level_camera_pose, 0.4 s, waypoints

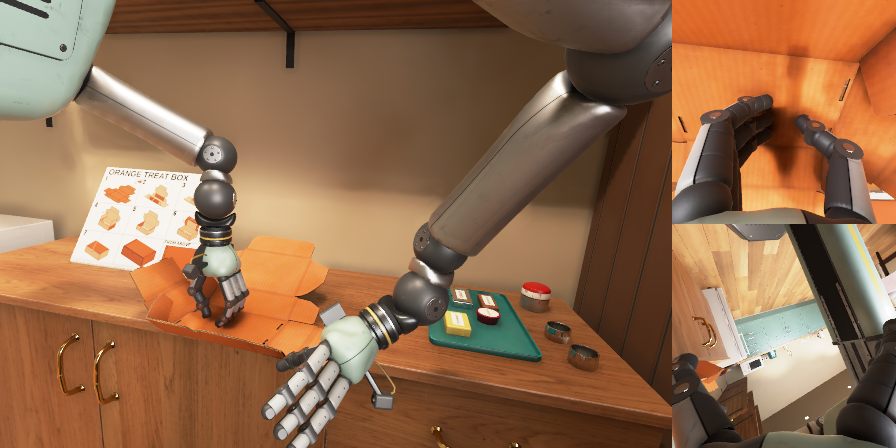R -62 309 386, -82 50 -29, 15 -31 -94, 126, tips 0 -102 125, 23 103 129, 0 102 129, -23 102 129. L -224 333 651, -1 100 0, -96 -1 26, 26, tips 0 23 145, 23 -21 146, 0 -21 146, -23 -21 146. Base. Camera 354, 1 21 98, 100 -6 0
R485577347418550471515469406126t500500500i500500500m500500500r500500500 L444583413499600500404499526026t500500500i500500500m500500500r500500500 B500500500

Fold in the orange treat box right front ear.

R481573354419549469517470406126i500499500r500501500 L444585413500600500403500526030t500500501i500497501m500496501r500498501
